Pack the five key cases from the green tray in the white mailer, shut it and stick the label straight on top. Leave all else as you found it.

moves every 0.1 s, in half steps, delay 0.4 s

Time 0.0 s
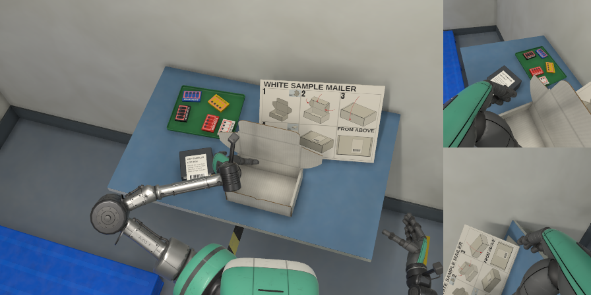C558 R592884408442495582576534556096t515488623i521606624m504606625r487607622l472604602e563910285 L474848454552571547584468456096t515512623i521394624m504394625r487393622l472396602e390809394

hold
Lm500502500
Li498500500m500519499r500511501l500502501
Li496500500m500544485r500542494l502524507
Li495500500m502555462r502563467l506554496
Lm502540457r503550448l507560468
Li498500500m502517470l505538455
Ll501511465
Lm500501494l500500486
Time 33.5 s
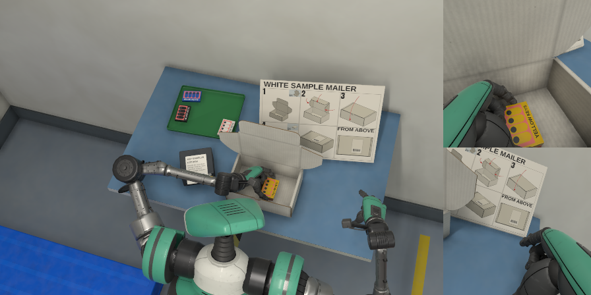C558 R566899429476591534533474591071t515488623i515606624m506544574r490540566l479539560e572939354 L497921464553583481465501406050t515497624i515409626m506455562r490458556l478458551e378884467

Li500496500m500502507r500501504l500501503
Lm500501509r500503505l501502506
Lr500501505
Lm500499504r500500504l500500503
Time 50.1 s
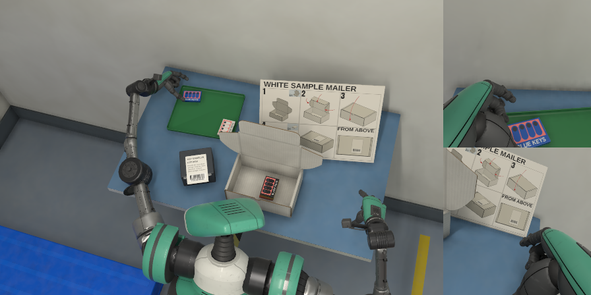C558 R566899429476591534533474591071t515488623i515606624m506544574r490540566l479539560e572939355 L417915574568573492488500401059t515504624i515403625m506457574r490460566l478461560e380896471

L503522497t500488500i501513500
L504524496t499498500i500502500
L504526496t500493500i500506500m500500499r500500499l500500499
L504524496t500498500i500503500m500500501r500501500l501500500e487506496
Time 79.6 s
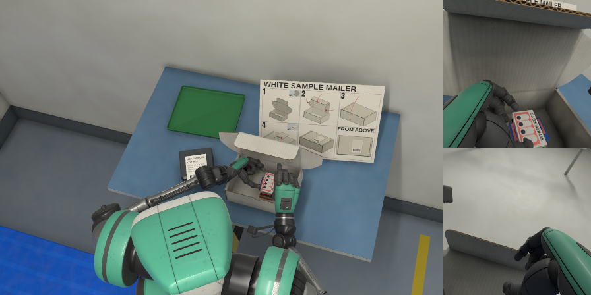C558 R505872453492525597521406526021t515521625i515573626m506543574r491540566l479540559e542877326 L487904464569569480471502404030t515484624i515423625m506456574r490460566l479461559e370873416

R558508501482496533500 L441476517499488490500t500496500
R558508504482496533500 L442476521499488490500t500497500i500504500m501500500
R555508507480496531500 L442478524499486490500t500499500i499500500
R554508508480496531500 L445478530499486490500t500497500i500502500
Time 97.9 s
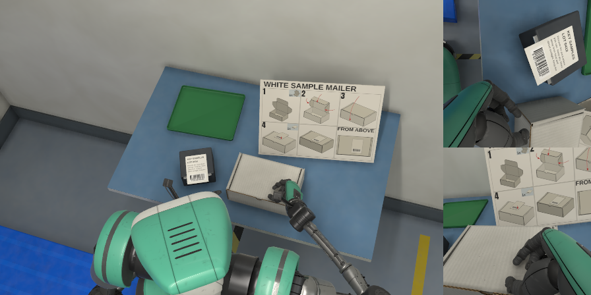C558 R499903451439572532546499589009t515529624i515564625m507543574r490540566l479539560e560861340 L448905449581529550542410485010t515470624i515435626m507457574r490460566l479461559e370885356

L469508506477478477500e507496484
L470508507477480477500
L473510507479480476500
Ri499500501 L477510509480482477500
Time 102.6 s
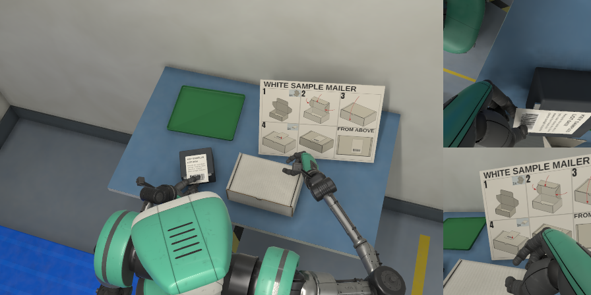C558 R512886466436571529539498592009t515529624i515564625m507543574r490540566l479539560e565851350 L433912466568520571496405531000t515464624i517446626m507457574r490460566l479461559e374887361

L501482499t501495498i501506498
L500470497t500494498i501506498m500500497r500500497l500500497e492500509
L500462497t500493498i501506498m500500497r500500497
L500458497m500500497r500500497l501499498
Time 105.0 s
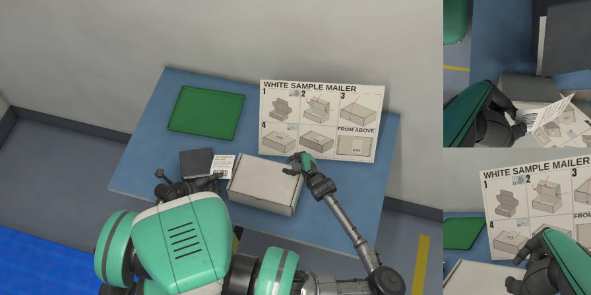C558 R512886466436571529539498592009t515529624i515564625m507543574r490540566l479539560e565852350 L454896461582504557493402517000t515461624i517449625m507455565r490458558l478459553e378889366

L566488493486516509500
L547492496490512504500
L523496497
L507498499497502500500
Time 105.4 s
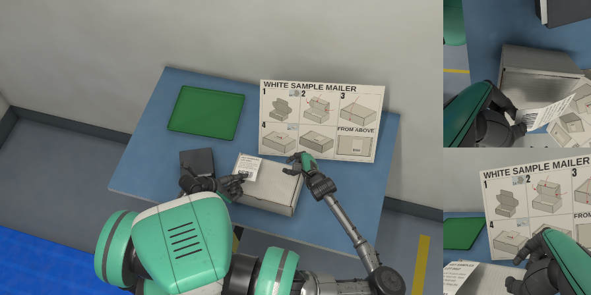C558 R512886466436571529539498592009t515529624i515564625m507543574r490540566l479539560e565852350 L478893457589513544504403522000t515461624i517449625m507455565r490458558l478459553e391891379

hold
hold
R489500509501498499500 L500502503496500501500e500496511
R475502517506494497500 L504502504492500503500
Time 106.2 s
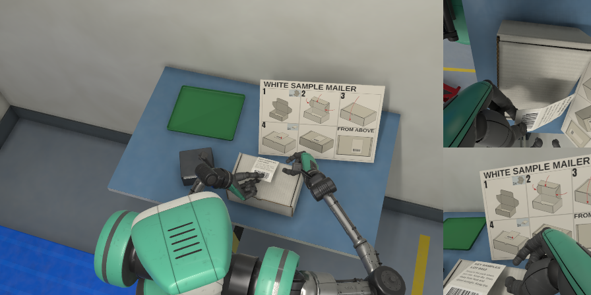C558 R511887467436571529539497592009t515529624i515564625m507543574r490540566l479539560e565852351 L489892456591521535510405530000t515461624i517449625m507455565r490458558l478459553e399890388

R468512521507494499500 L501524501
R473520518506494497500 L500526500
R484532510 L500520500
R493538504
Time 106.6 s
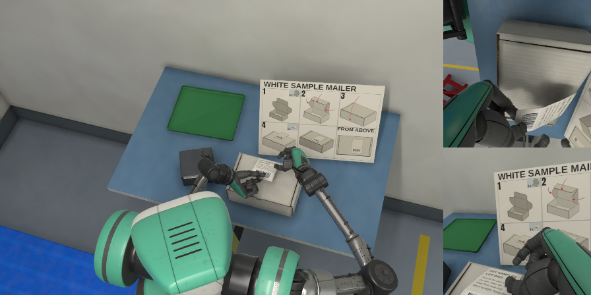C558 R504887472436571529534492594009t515529624i515564625m507543574r490540566l479539560e561856357 L490893457591526533513408538000t515461624i517449625m507455565r490458558l478459552e402889391

R499542499
R500538500
R501534499
R500530500
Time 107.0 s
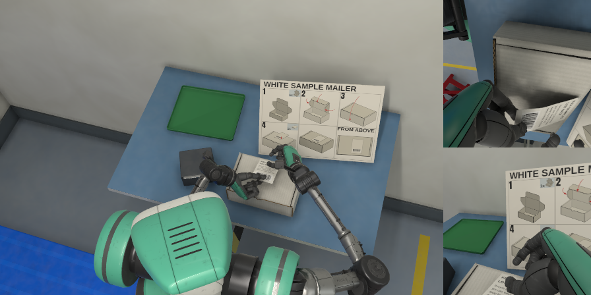C558 R499891476436571529530488595009t515529624i515564625m507543574r490540566l479539560e558860361 L490898457591527532513409540000t515461624i517449625m507455565r490458558l478459553e402889390

R500526500
R500524500e500500503
Re501496501 Lt500495498
R501512499t497499501 Lt500497499i501504499m500500501
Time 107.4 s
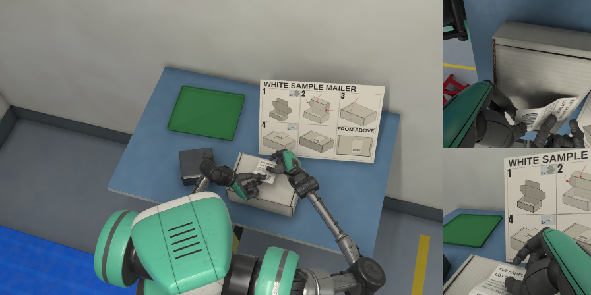C558 R499899476436571529530488595009t515529624i515564625m507543574r490540566l479539560e556863360 L491898457591527532513409540000t515461624i517449625m507455565r490458558l478459553e402889390

Rt495498501 Lm500500502r500500501l500501501
Rt494497501 Lr500500502l500501502
Rt493497501 Lt499497499i500502499r500500501l500501501
R499512501t492496501 Lt500499500i500501500m500500499r500500499l500500499
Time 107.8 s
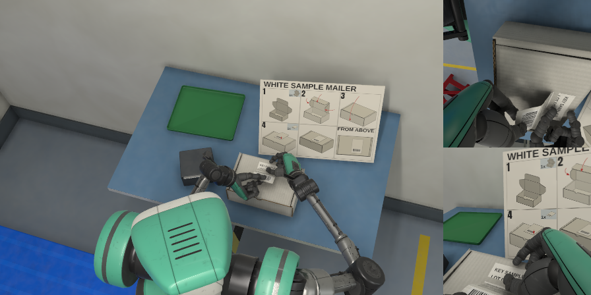C558 R499903476436571530530488595007t519531624i515564625m507543574r490540566l479539560e555863361 L490898457591527532513409540000t515461624i517449625m507455565r490458558l478459552e402889390

R500516500t491496500 Lt500501500i500499500l500499499
Rt490495500 Lt500501500i500498500l500499499
Rt489495500 Lt500502500i500497500
Rt488494501 Lt500503500i500497500
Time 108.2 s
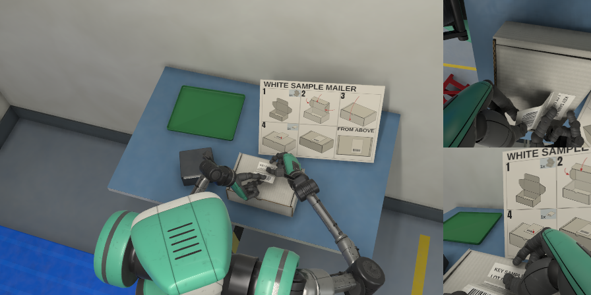C558 R499903476436571530530488595007t519532624i515564625m507543574r490540566l479539560e555863361 L490898457591527532513409540000t516462624i517450625m507455567r490459559l478460554e402889390

Rt487494501 Lt500506500i499492500m500500501r500500501l501500501
Rt486494500 Li498489500m500501505r500501504l501502503
Lt500503500i498489499r500501504l500501502
Rt485493500 Lm499499504r500500504l500500502
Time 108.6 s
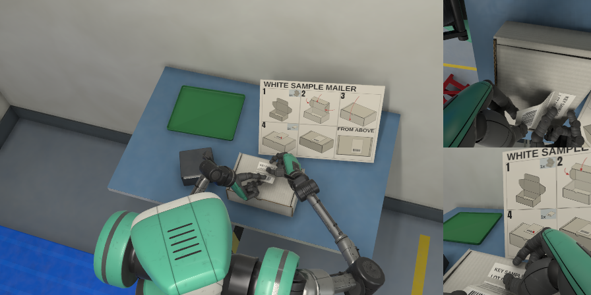C558 R499903476436570530530487595007t519532624i515564625m507543574r490540566l479539560e555863361 L490898457591527532513409540000t516463624i517448625m507456565r490459558l478459553e402889390

Li499496500m499500502r500499503l500500502
Rt485493500 Lm500500502r500500502
R501518499t484492500 L501500504i499500501m500500502r500500502l500500502
Li500501500m500500502
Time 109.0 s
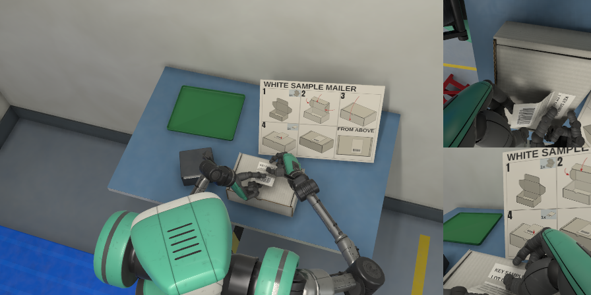C558 R499902476435570530530487595007t518531624i515564625m507543574r490540566l479539560e555863361 L490898457591527532513409540007t515468624i515437625m507456570r490460561l478460555e402889390

Rt484492500 Li500502500m500500502r500500502l501500501
Rt484492500 Li500503500l501500501
Rt483492500
Rt483491500 Li500503500l500501501
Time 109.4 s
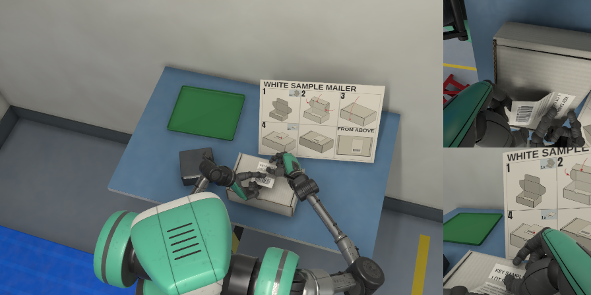C558 R498902476435570530530487595007t517531624i515564625m507543574r490540566l479539560e555863361 L490898457591527532513409540009t515469624i515433625m506456572r490459564l478460557e402889390

hold
Rt483491499 L499502496
L494500483
Rt482490499 L487500470
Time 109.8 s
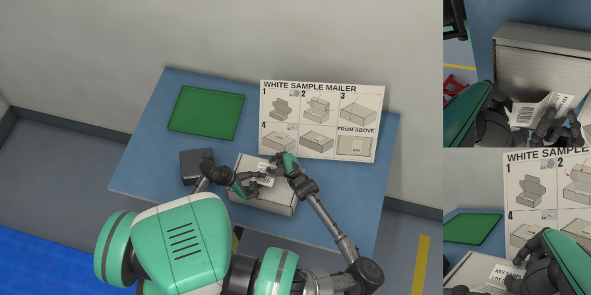C558 R498902476435570530530487594008t517531624i515564625m507543574r490540566l479539560e555863361 L490898457591527532513409540008t515469624i515436625m506456574r490459566l479460558e402889390

L484498462
L476498462
L465492468
Rt482490499 L449486480e459504479
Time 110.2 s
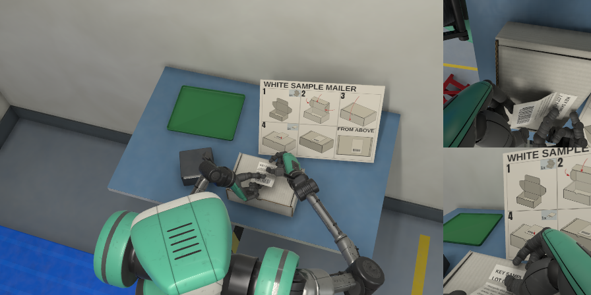C558 R498902476435570530530487594008t516530624i515564625m507543574r490540566l479539560e555863361 L490898456591527532513409540007t515469624i515438625m506456574r490459566l478461559e402889389

L434480496
L425476507
Rt482489499 L424474512
L431476510e458496503
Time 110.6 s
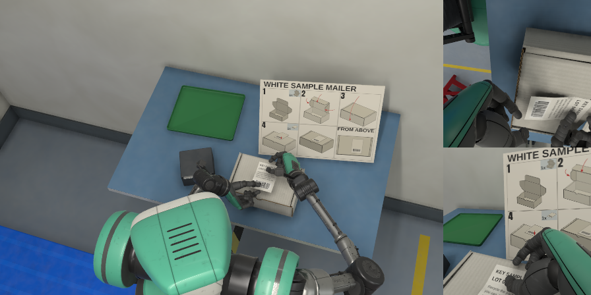C558 R498902476435570530530487594008t516530624i515564625m507543574r490540566l479539560e555863361 L486897449591527532513409540007t515469624i515438625m506456574r490459566l478461559e397891382

Rt482489499 L446482509e458494509
L466490506
L487494504
hold
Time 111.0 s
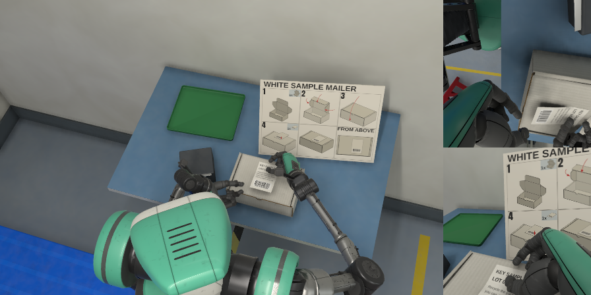C558 R498902476435570530530487594008t515530624i515564625m507543574r490540566l479539560e555863361 L469892448591527533513409540007t515469624i515438625m506456574r490459566l478461559e388891380

hold
Rt483488499
L501502501
R504520496t483488500
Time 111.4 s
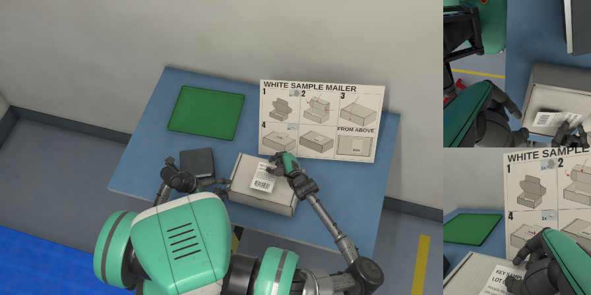C558 R498902476435570530530487594008t515530624i515564625m507543574r490540566l479539560e555863361 L461889449591527533513409540007t515469624i515438625m506456574r490459566l478461559e382890381

R504504496
R503486494
R491476483496502499500t486489500
R479474470496504501500t492494499
R466478458494506503500t503501500
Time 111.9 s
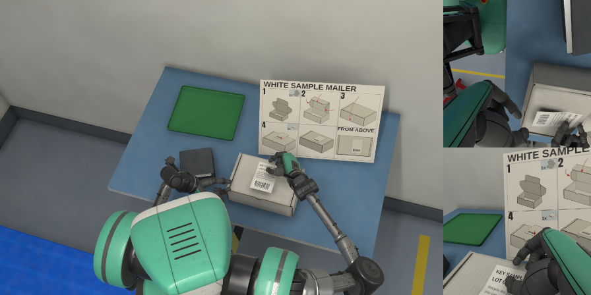C558 R498902476435570530530487594009t515530624i515564625m507543574r490540566l479539560e555863361 L461890449591527533513409540007t515469624i515438625m506456574r490459566l478461559e382890381

R460488452492510503500t512508500
R459500451490510504500t513509500
R462510453493508504500t509507500
R474520469494506503500t504504500
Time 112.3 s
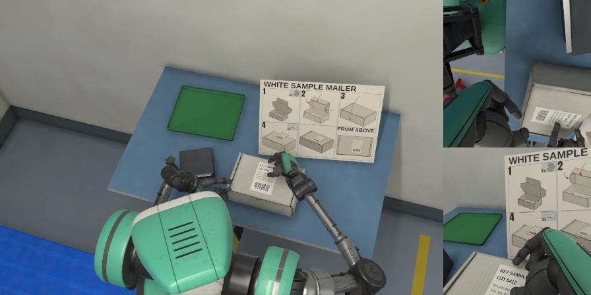C558 R496898473436571529532490594019t500519624i515564625m507543574r490540566l479539560e556863359 L461890450591527533513409540007t515469624i515438625m506456574r490459566l478461559e382890381

R487530484
R494534494
R497532497
R500518500
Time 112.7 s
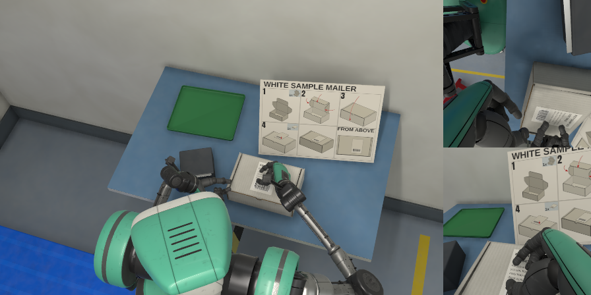C558 R488897463436571529538496592011t513527624i515564625m507543574r490540566l479539560e553868352 L461890449591527533513409540007t515469624i515438625m506456574r490459566l478461559e382890381

R501508499
R500492500i499501501
R503474500
R521472496e524476496
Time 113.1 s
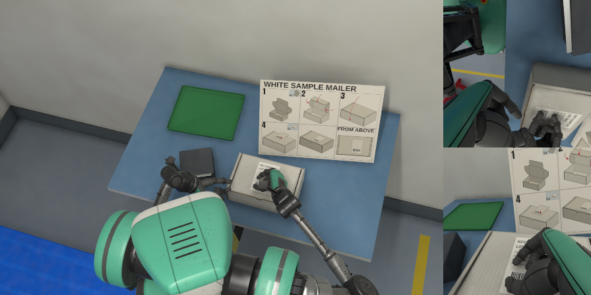C558 R487903461436571530539497592009t516529624i515564625m507543574r490540566l479539560e551870350 L461890449591527533513409540007t515469624i515438625m506456574r490459566l478461559e382890381

R540486486
R534512486
R514528494
R500528500
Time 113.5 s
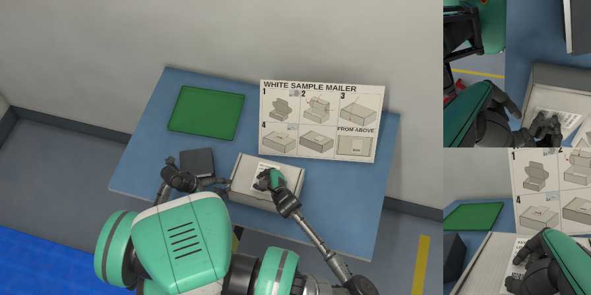C558 R487901461436571529539498592009t515529624i515565626m507543574r490540566l479539560e552870350 L461890449591527533513409540007t515469624i515438625m506456574r490459566l478461559e382890381

R499514501
R499494499
R501476499i500501500
R520472494i500500499
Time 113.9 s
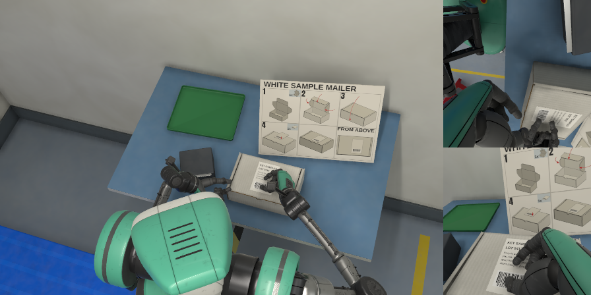C558 R493902459436571529539497592009t515529624i515565626m507543574r490540566l479539560e556866348 L461890449591527533513409540007t515469624i515438625m506456574r490459566l478461559e382890381

R538486487
R532512487
R514528494
R501530499
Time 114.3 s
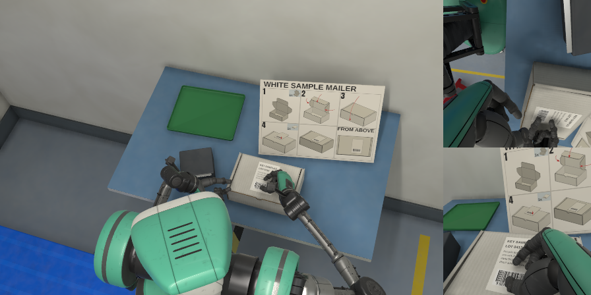C558 R493901459436571529539497592009t515529624i515564626m507543574r490540566l479539560e556866348 L461890449591527533513409540007t515469624i515438625m506456574r490459566l478461559e382890381

R500518500
R499512499i500501501
hold
hold
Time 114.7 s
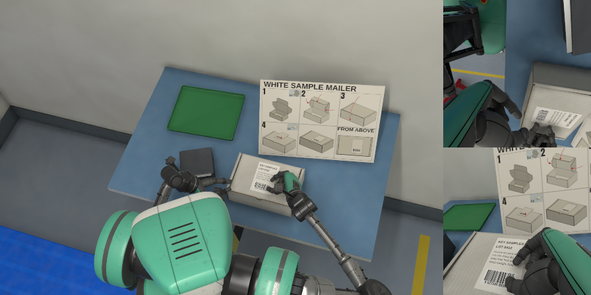C558 R498902457436571529539497592009t515529624i515564625m507543574r490540566l479539560e559863345 L461890449591527533513409540007t515469624i515438625m506456574r490459566l478461559e382890381

hold
R500488500t497498500i498504501 L489494506t500503500i500497500
R507462499t497491500i499511501 L476488510t500508500i500491500
R530438496t499485500i499516500 L468484513t500514500i500486500
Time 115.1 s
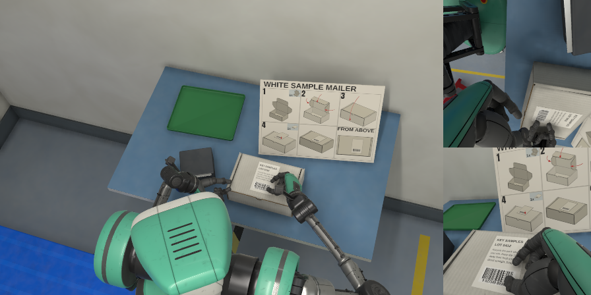C558 R498903457436571530539497592008t517529624i516563625m507543574r490540566l479539560e558863344 L461890449591527533513409540007t515469624i515438625m506456574r490459566l478461559e382890381

R557432489t500483500i500516499 L465484513t500517500i500483500
R581434484t501483500i500516499e549412473 L465482510t500518500i500483500
R592440481t501486500i501513500e545402469 L465482510t500516500i500484500
R593446483i500508500 L466484511
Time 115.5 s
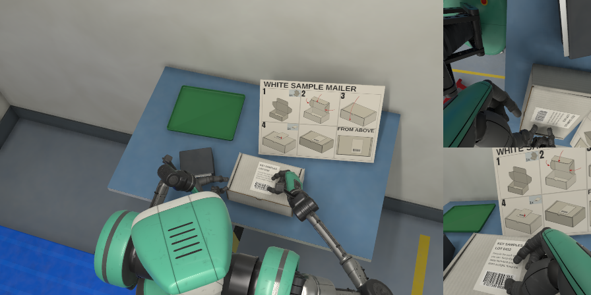C558 R499898457436571529539497592017t514524625i515570626m507543574r490540566l479539560e559862344 L458888451590527533513409540015t515474624i515432625m506456574r490459566l478461559e381890381

R586450484 L466486514
R569460487 L470486513
R548472491 L475488509
R524484496 L486494503501502501500
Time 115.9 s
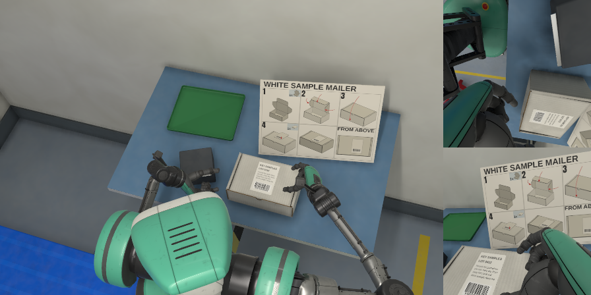C558 R516885453436571529539497592047t515504625i515590626m507543574r490540566l479539560e568846339 L451885453591527533513409540047t515495625i515411625m506456574r490459566l478461559e379889383

L496498501
R500500500 L501500501500500500500
hold
hold
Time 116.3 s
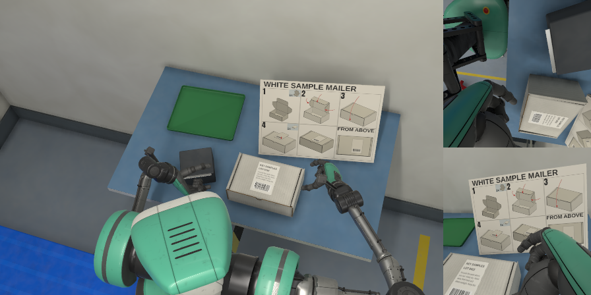C558 R529878451436571529539497592050t515502625i515592625m507543574r490540566l479539560e572832334 L445882455591527533513409540051t515498624i515408625m506456574r490459566l478461559e377888384

hold
L499498499
L497498497
hold
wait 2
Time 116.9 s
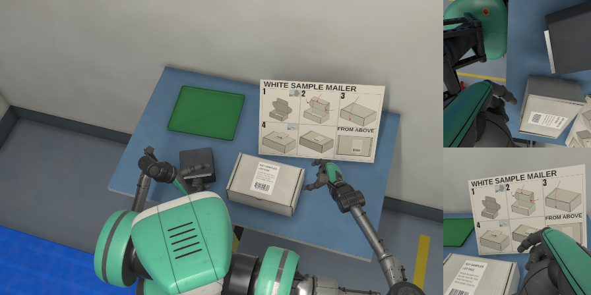C558 R529878451436571529539497592050t515502625i515592625m507543574r490540566l479539560e572831333 L445882455591527532513409540051t515498624i515408625m506456574r490459566l478461559e377888385

hold
hold
hold
hold
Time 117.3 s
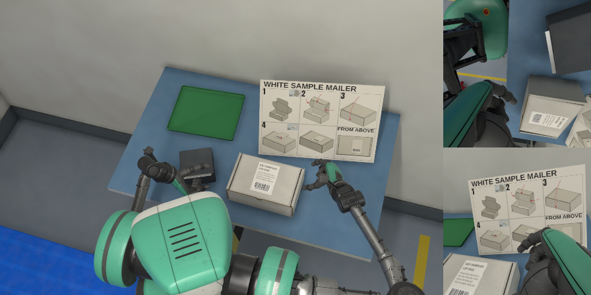C558 R529878451436571529539498592050t515502625i515592625m507543574r490540566l479539560e572831333 L444882455591527532513409540051t515498624i515408625m506456574r490459566l478461559e377888384

hold
hold
hold
hold
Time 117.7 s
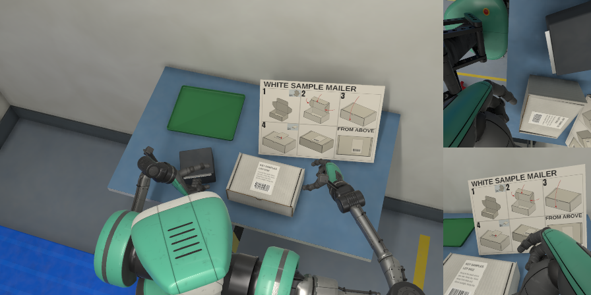C558 R529878451436571529539498592050t515502625i515592625m507543574r490540566l479539560e572831333 L444882455591527532513409540051t515498624i515408625m506456574r490459566l478461559e377888384

hold
hold
hold
hold
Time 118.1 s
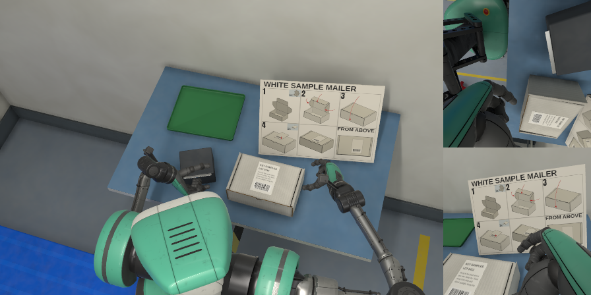C558 R529878451436571529539498592050t515502625i515592625m507543574r490540566l479539560e572831333 L444882455591527532513409540051t515498624i515408625m506456574r490459566l478461559e377888384

done
